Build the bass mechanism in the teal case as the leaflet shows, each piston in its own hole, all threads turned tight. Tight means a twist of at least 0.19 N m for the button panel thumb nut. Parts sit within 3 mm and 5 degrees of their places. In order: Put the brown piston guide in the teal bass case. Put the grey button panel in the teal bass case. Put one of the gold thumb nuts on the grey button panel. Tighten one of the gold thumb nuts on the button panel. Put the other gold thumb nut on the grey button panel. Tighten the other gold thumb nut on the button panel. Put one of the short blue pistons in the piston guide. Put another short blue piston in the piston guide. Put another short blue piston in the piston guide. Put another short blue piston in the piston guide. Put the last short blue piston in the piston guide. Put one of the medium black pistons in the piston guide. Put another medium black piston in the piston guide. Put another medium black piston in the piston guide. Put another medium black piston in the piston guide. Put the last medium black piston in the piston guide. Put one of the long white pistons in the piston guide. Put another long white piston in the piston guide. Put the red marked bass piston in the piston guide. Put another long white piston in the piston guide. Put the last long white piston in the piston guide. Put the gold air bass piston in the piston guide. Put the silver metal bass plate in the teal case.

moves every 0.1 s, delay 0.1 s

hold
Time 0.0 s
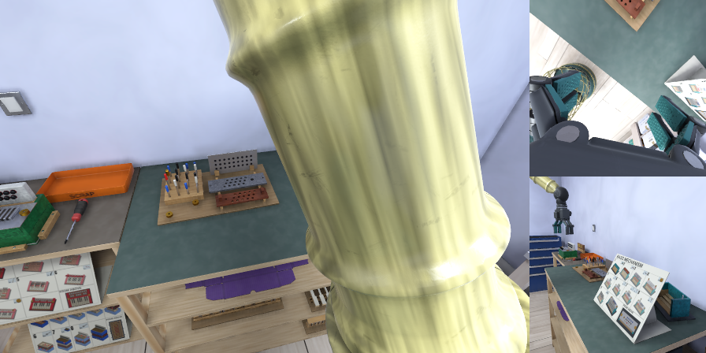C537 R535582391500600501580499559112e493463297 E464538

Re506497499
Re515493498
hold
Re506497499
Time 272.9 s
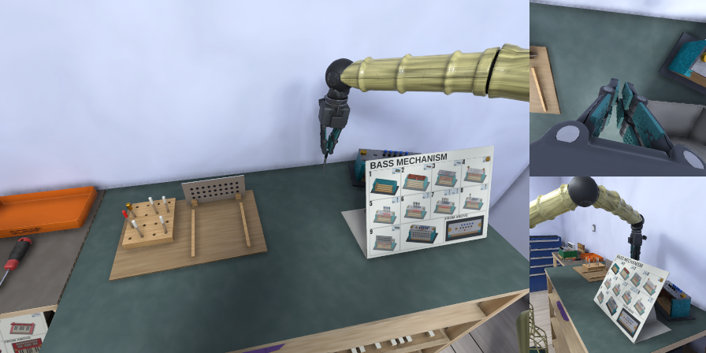C540 R559615430499600500600501499009e634534338 E495541

R551497514500502500500e516507490
R550497514500502500500e514506491
R550497515500502499500e512506492
R551496515500502499500e511507493
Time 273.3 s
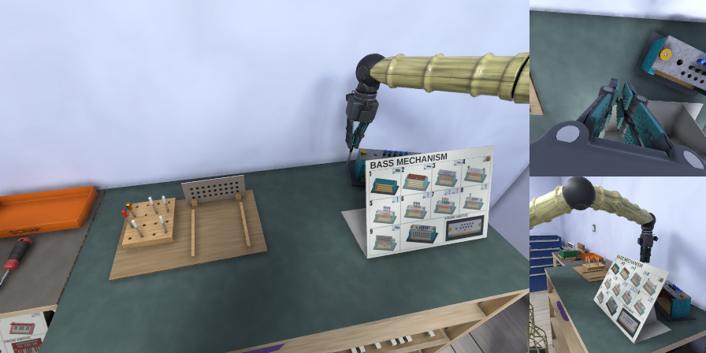C540 R582614437498600500600502496009e640536334 E495541

R551497514500502499500e510508494
R550497514500503499500e507507496
R550496514e505506498
R550496515500502500500e504507498
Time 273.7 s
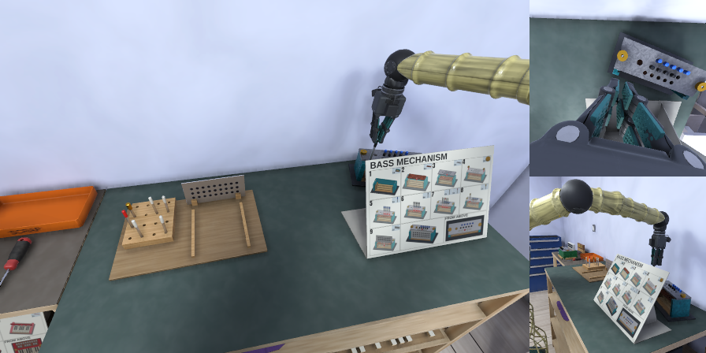C540 R604613444499600499600501493009e644540332 E495541

R550496515500502500500e501507501
R550497514500502499500e499507503
R545497513501502499500e498506505
R539497511501502499500e498508505
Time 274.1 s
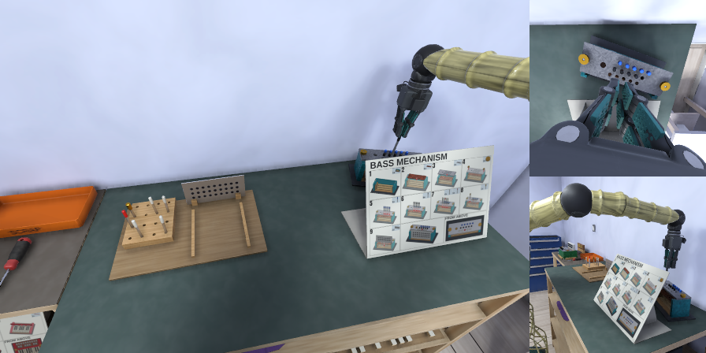C540 R624611450498600499599502490009e644543333 E495541

R528497508e497506505
R516498505500501499500
R506498503
hold
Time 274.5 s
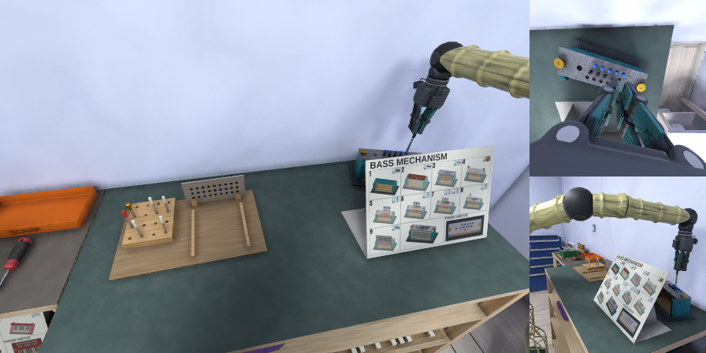C540 R637611454498600499599502488009e642545335 E495541

hold
hold
hold
hold
hold
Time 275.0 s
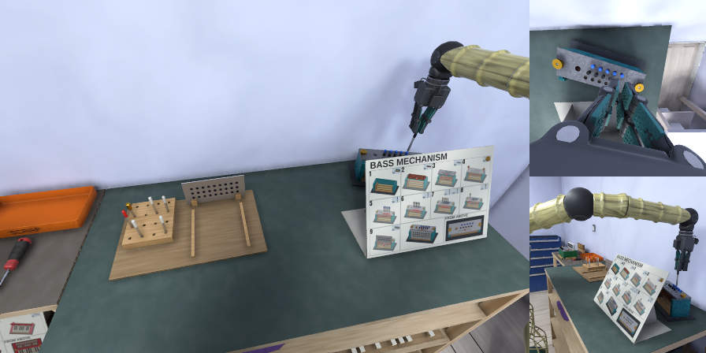C540 R638611454499600499599501488009e642545335 E495541

R498499499
hold
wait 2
R499503500
R500507500500500499500
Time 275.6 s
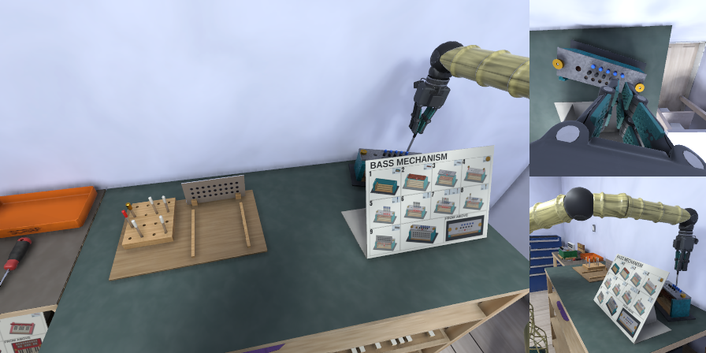C540 R638611454499600499599501488009e642545335 E495541

R500513500
R499518500500500499500
R499521500
R499522500
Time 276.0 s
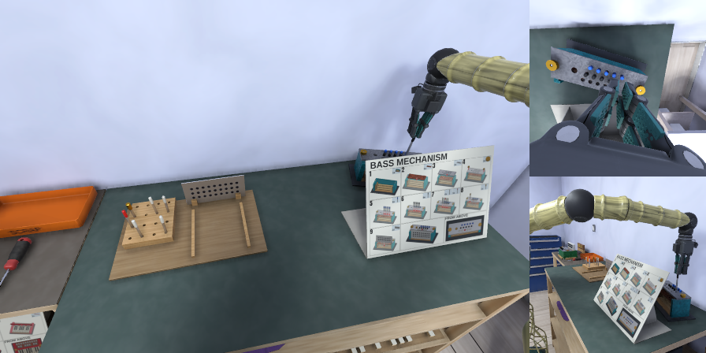C540 R638616454500600499599500488009e642547336 E495541

R499523499
R499523499e502512502
R499522499e502512502
R500520499e501509502
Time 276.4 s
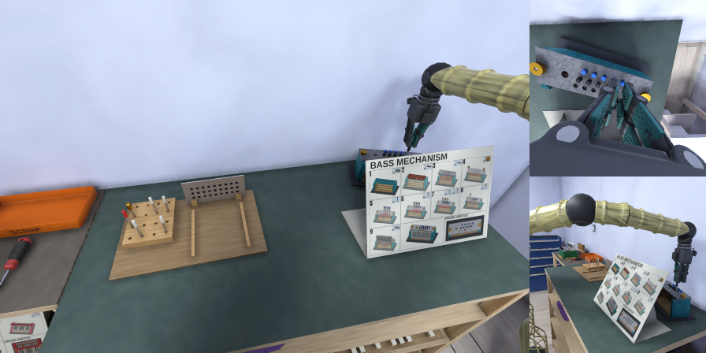C540 R638628455500600499599500488009e643552337 E495541

R500514500e500506502
R499509500e500505501
R498505499
R499501499500500500506
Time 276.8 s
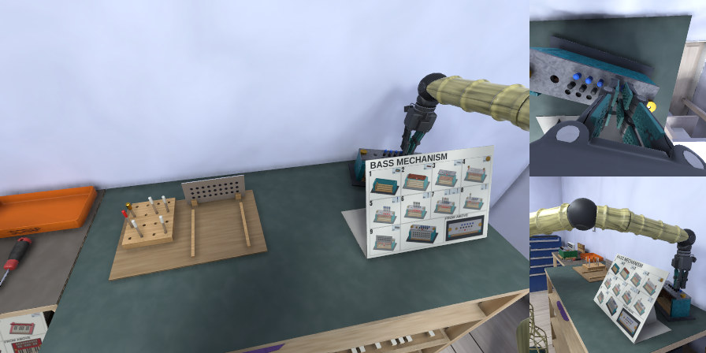C540 R638634455500600499599500488009e642554337 E495541

hold
hold
hold
hold
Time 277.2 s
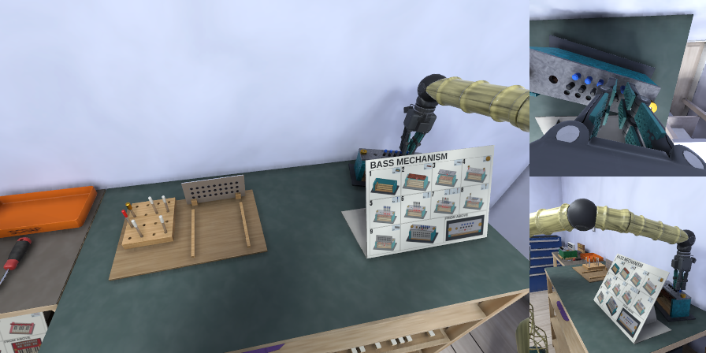C540 R638634455500600499599500488015e642554337 E495541

hold
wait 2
R495494499
R488489497
R475487493500499499500
